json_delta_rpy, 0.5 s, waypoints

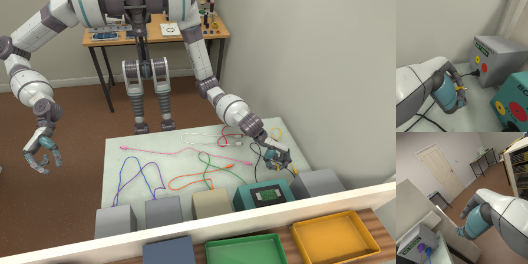R 607 -395 161, 74 51 -44, 57 -82 1, 12, tips 22 35 153, 23 80 155, 8 55 93. L 726 537 47, 57 0 -82, 0 -100 -1, 0, tips 24 -44 133, 28 -70 136, 9 -56 78. Base. Camera 1180 28 943, -63 17 -76, 21 98 4

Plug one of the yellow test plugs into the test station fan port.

{"right": {"position": {"x": 0.1, "y": 0.1, "z": 0.0}, "thumb": {"thumb_x": -0.1, "thumb_y": -0.7, "thumb_z": 0.7}, "index": {"index_x": 0.0, "index_y": 0.5, "index_z": 0.1}, "middle": {"middle_x": 0.0, "middle_y": 0.1, "middle_z": 0.1}}, "left": {"position": {"x": 11.4, "y": -20.7, "z": -44.8}, "rotation": {"roll": -0.5, "pitch": -0.6, "yaw": -8.7}, "thumb": {"thumb_x": 2.0, "thumb_y": -12.0, "thumb_z": -6.0}, "index": {"index_x": 2.0, "index_y": 12.0, "index_z": -7.0}, "middle": {"middle_x": 0.0, "middle_y": 0.0, "middle_z": -0.8}}}
